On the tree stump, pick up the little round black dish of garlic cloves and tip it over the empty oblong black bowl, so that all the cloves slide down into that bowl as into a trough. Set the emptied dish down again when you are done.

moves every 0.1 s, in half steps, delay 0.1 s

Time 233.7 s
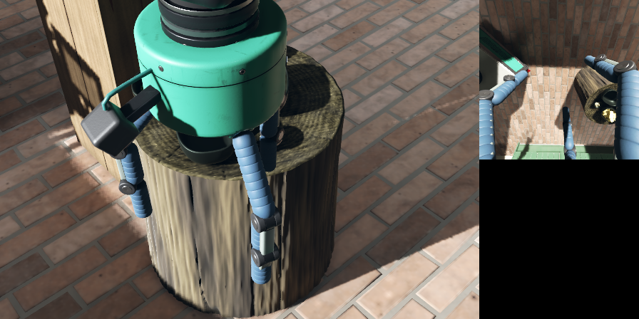C545 R494601334500600500400500508128e554421294

hold
R500502506
R501508518500504500500
R505518538500508500500
R510528558500510500493
R514536576500512500500
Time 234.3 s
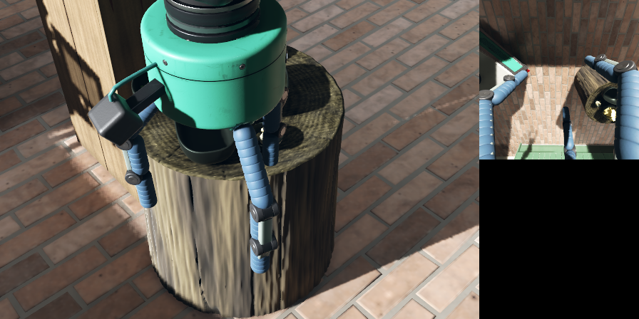C545 R495604339500600500401500512125e554424297

R513540590500516500493
R513542596502518500500
R515540597502516500492
R515538597502516502500
R515538599502518502493
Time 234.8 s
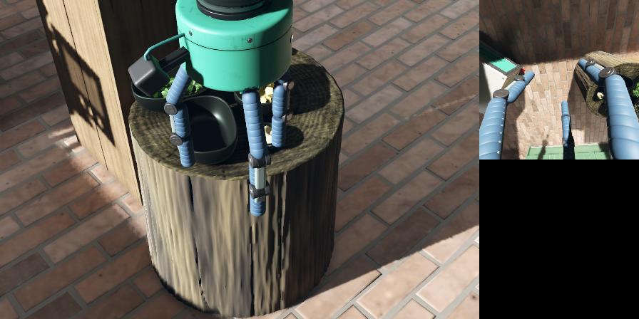C545 R498615364500600499404501526105e554436312

R515538597502518500500
R513536598502516500494
R515536601504516500500
R515536599504516500496
R513534598502516500500
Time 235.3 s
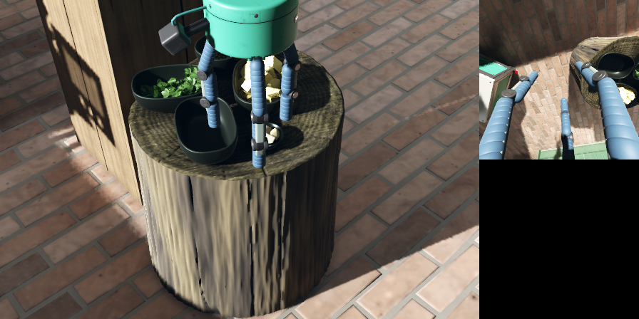C545 R502625391500600499409501541088e556452328

R515536599502518500500
R515538599502518500500
R513538596504516500500
R513542596504516500500
R513546594502516502500
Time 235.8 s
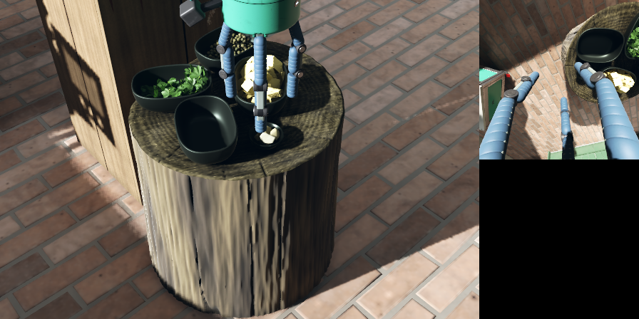C545 R505635417501600499417501555087e560471342

R513550590502516502500
R513556584504516500500
R510558574504514500500
R508562564502512502500
R507556548502508502500
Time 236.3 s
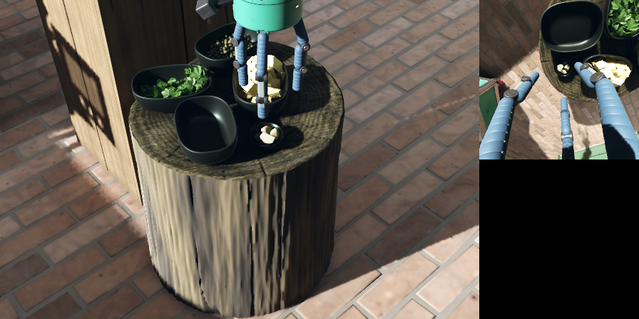C545 R509650440501600499425501567087e564498352

R501540530
R500522516504500500500
hold
hold
hold
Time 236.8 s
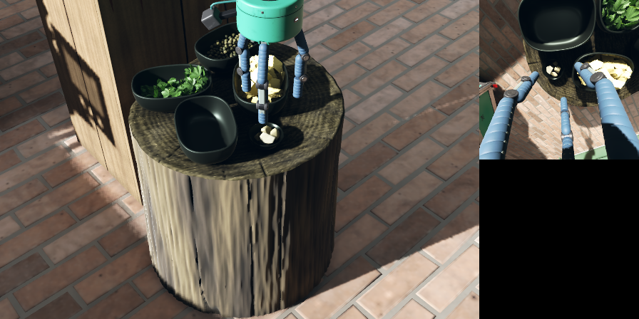C545 R509657445500600499427501568087e566515354

hold
R498508498e500512496
R496522494e502524490
R495542482
R491554476
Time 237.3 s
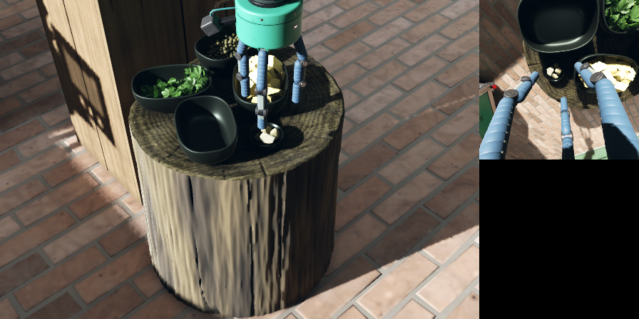C545 R509661444500600500427500568087e566517353

R493556482
R496548492
R500534498
R500524500502500502466
R500514500
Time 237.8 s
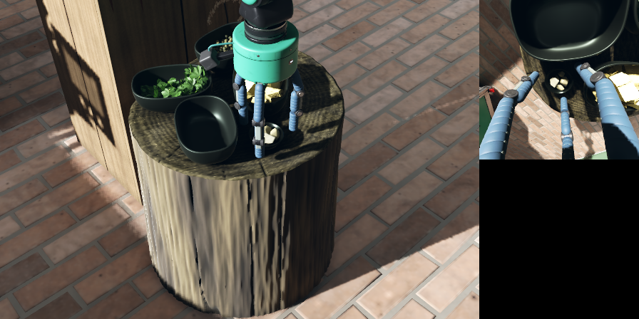C545 R508673441500600500427500568087e565529351

R500510500500500500500
hold
hold
hold
hold
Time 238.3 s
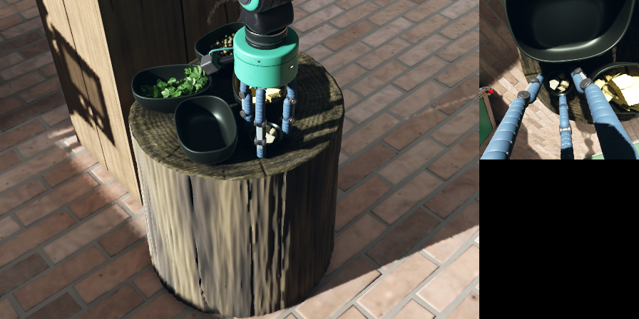C545 R508675441500600500427500568060e565532351

hold
hold
R500498500500500500490
hold
hold
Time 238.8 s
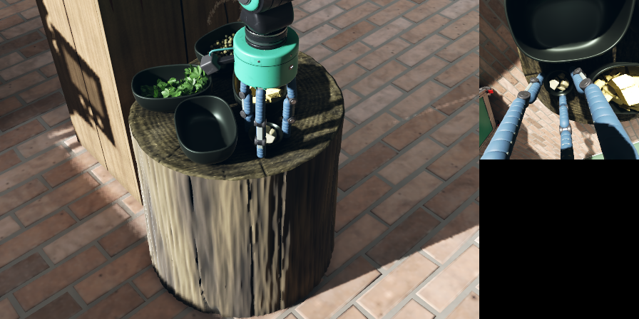C545 R508675441500600500427500568060e565532351

R500498500
R500486500
R500470500
R500446500
R500434498
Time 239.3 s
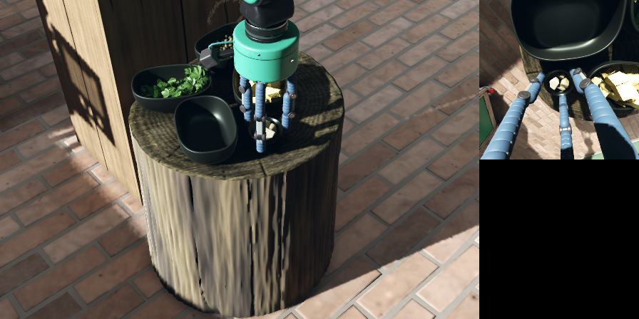C545 R508669441500600500427500568060e565524351

R500440500
R500460500
R502482498
hold
hold
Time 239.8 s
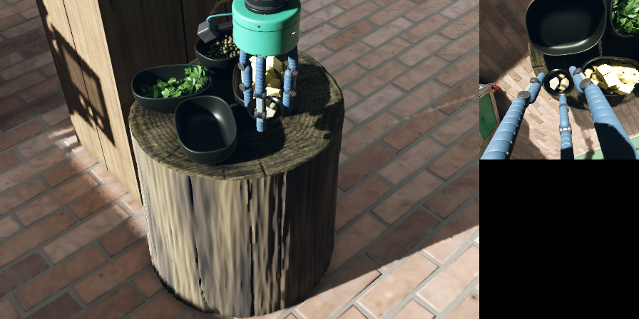C545 R508660441500600500427500568060e564514352

hold
R496488502
R488478502502496502500
R462472505506490506500
R438474508510484510500
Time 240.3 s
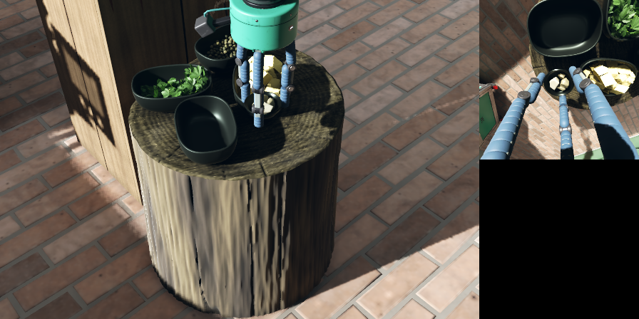C545 R506657441499600501426498567060e564512352

R420484512513480516500
R414490513515478522500
R416500513517478525500
R424502512517480529500
R434504508517482531500
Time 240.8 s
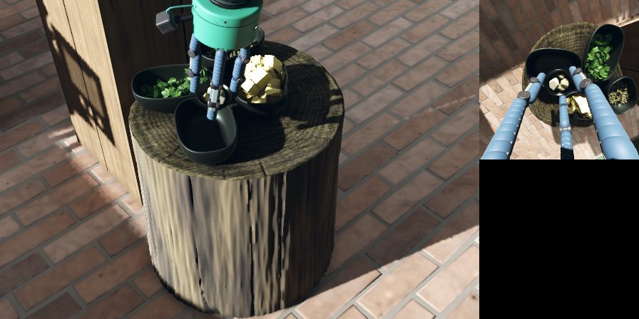C545 R484654444481598512416478550060e560511349

R446506506517484533500
R458506505517486535500
R470506505515490534500
R482502505515494534500
R492502502517496537500
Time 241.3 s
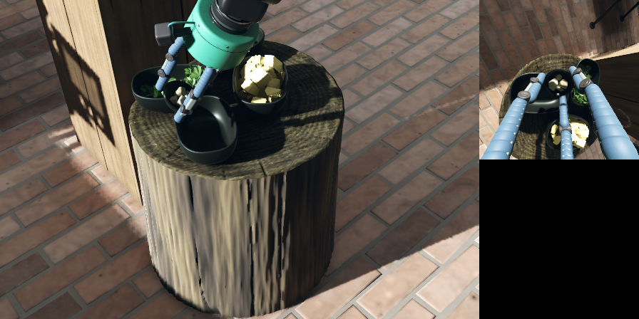C545 R471656445453586521422448535060e563514347

R502502498517498537500
R506500498515500536500e564586448
R508498498515500538500e557576458
R508496496517500539500e545562471
R510496498517500537500e535548483
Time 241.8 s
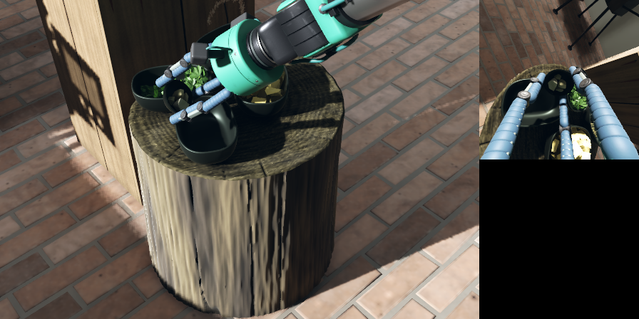C545 R471656445428563530442422525060e576530337

R510496498515500534500
R510496498513500532500
R510494498515502532500
R512496498515502532500
R512500496513500532500
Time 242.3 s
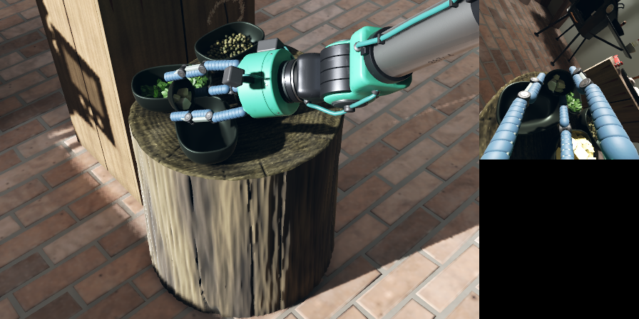C545 R473654444414536537467407514060e583542334

R510498496513500530500
R510498496513500530500
R510498498513502530500
R510500496513502530500
R510498496513502530500
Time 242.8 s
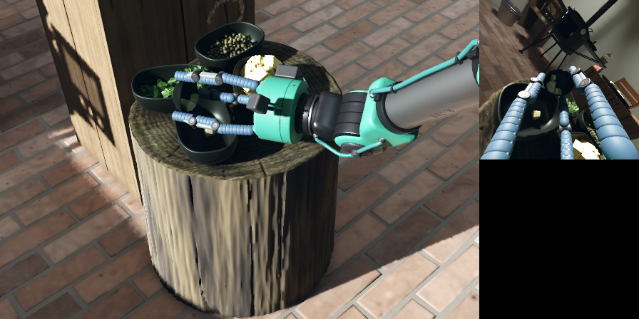C545 R475654444408507539493400503060e586558334

R512500496511502526500
R510500496509500518500
R506500498506500512500
hold
hold
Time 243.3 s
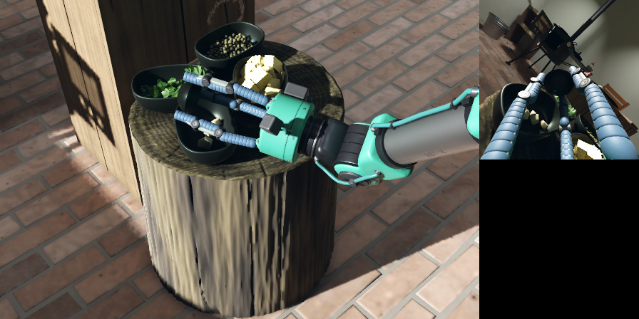C545 R477654443409488539511401495060e588574332

hold
hold
R500498500498500496500e479446537
R498498502496500490500e472418551
R492496504493500482500
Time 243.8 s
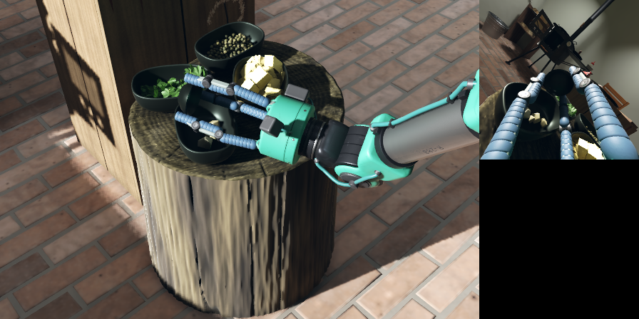C545 R477654443409491539508400496060e585566338

R492500504489500474500
R492500504485500470500
R492498504485498466500
R490502504483498463500
R490502504483498463500
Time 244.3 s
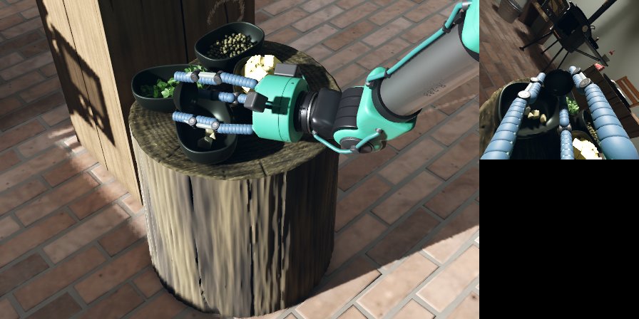C545 R475654444410517539484401507060e581546343

R492502504483500463500
R492502504483500463500
R490502504483498463500
R492504504485498464500
R494502504485500464500
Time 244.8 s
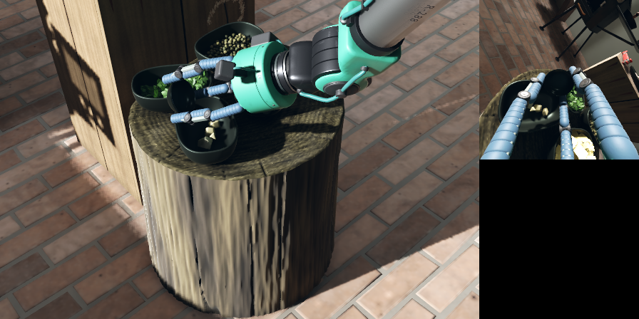C545 R472656445420550534454413520060e574524347

R494502502483500463500
R492502502485500466500
R494500502487500468500
R496498502487500472500
R500496500489502476500
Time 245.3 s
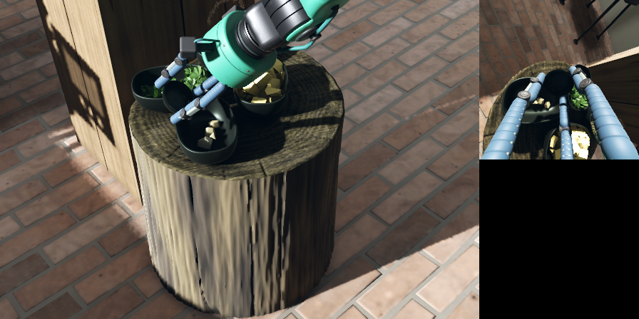C545 R471656445439575526431434529060e565509352

R504498498491502476500
R508496498491502476500
R516496498489504476500
R522496497487508476500
R532496495485510474500
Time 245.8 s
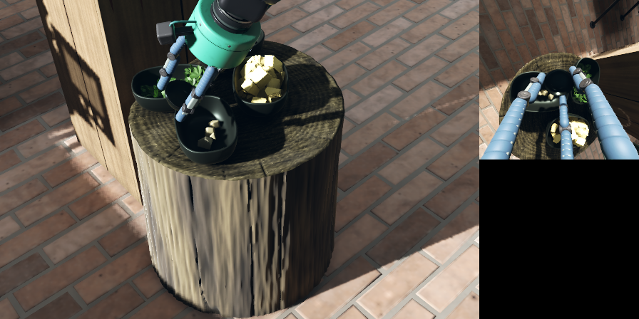C545 R473655445458588519420453537060e559504353

R544496493485512470500
R560494492485516470500
R570494490483520469500
R582496489481522471500
R592502487481524473500
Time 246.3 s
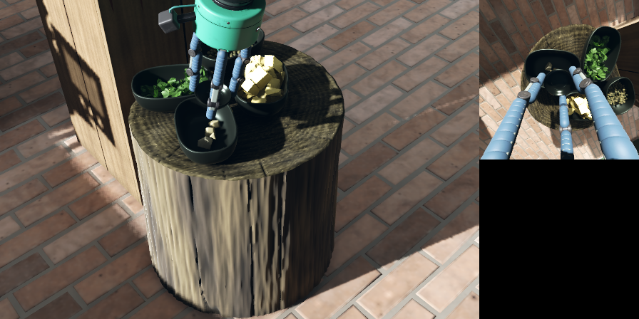C545 R488654444484598510418481554060e558504353

R591516485485522478500
R581540484487520484500
R556564488490516488500
R528578493494508494500
R506572496
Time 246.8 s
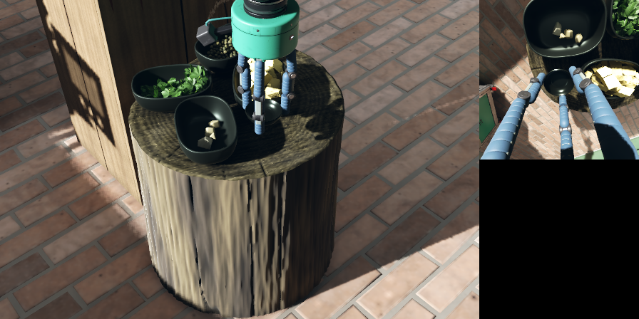C545 R507664441500600500427500569060e562510355

R500554498
R498530500
R498516500
R500510500
hold
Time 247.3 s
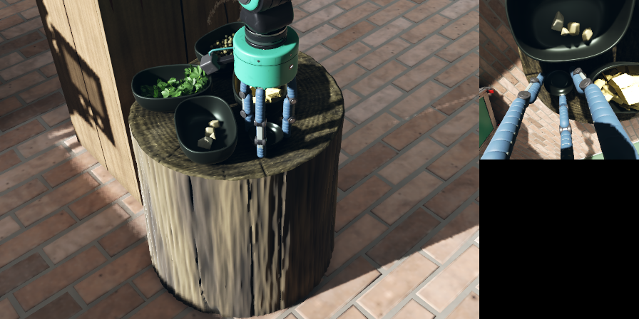C545 R508675441500600500427500569060e563526354

hold
hold
R500500500500500500526
hold
hold
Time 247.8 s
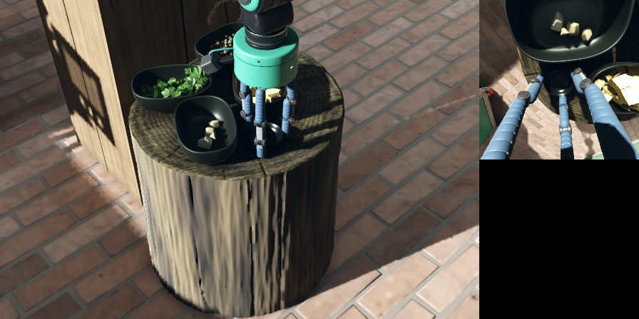C545 R508675441500600500427500569060e563526354

hold
hold
hold
R500490500
R500476500
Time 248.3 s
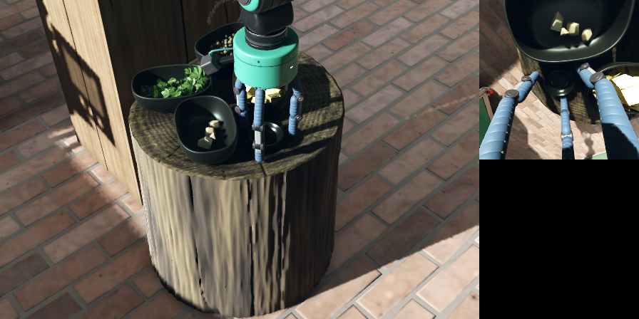C545 R508675441500600500427500569086e563527354

R500450500
R500424500
R500406500
R500400500
R500414498
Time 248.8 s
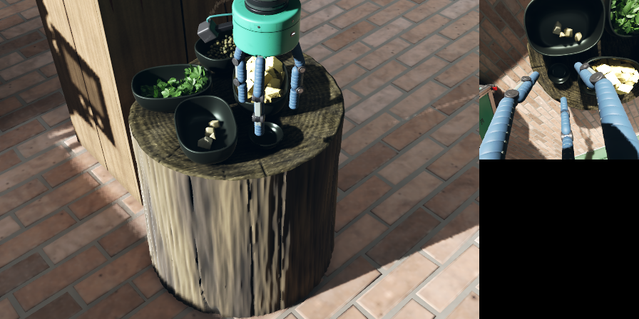C545 R507658441500600501427499569086e562508356

R500438498
R502470498
R502488498
hold
hold
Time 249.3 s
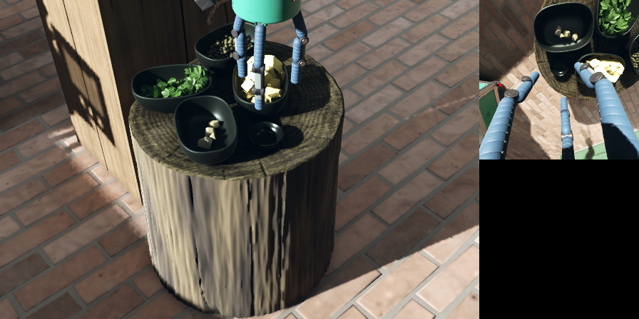C545 R508646441500600500427500569086e562494356

hold
hold
hold
hold
hold
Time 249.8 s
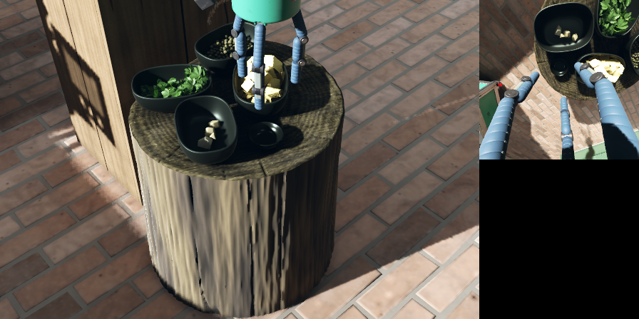C545 R508646441500600500427500569086e562494356

hold
hold
hold
hold
hold
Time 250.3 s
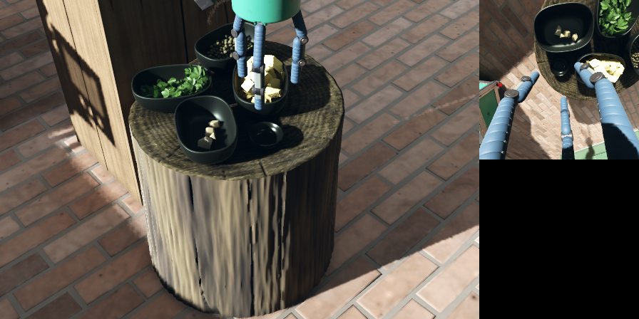C545 R508646441500600500427500569086e562494356

hold
hold
hold
hold
hold
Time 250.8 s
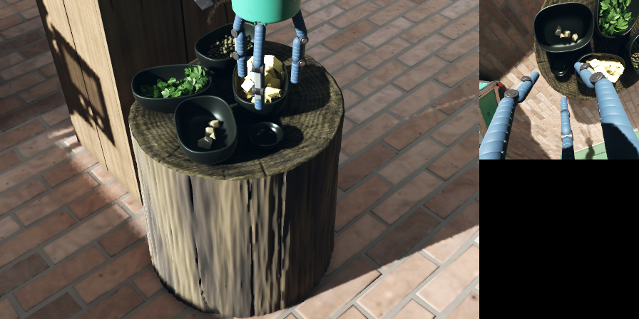C545 R508646441500600500427500569086e562494356

done
